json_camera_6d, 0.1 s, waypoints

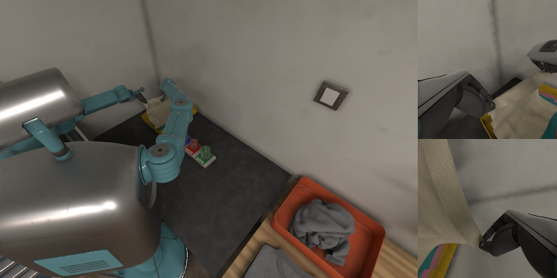R -210 -321 1246, 39 17 91, -54 -76 37, 0, tips 15 39 124, 17 53 125, 6 44 67. L -377 -225 1151, 41 37 84, 48 69 -54, 0, tips 15 -39 123, 16 -54 124, 7 -45 63. Base. Camera 903, 1 -65 -76
{"right": {"position": [-0.210, -0.321, 1.246], "rotation": [-0.749, 0.630, 0.205, -0.537, -0.758, 0.369], "gripper": 0.000, "thumb": [0.015, 0.039, 0.124], "index": [0.017, 0.053, 0.125], "middle": [0.006, 0.044, 0.067]}, "left": {"position": [-0.377, -0.225, 1.151], "rotation": [0.774, -0.625, -0.102, 0.484, 0.689, -0.539], "gripper": 0.000, "thumb": [0.015, -0.039, 0.123], "index": [0.016, -0.054, 0.124], "middle": [0.007, -0.045, 0.063]}, "base": [0.000, 0.000, 0.000]}

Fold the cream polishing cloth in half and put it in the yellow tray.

{"right": {"position": [-0.212, -0.319, 1.249], "rotation": [-0.747, 0.625, 0.225, -0.528, -0.764, 0.370], "gripper": 0.000, "thumb": [0.016, 0.041, 0.123], "index": [0.017, 0.051, 0.124], "middle": [0.006, 0.044, 0.066]}, "left": {"position": [-0.382, -0.224, 1.158], "rotation": [0.774, -0.625, -0.102, 0.486, 0.689, -0.538], "gripper": 0.000, "thumb": [0.016, -0.047, 0.121], "index": [0.018, -0.048, 0.122], "middle": [0.007, -0.045, 0.063]}, "base": [0.000, 0.000, 0.000]}
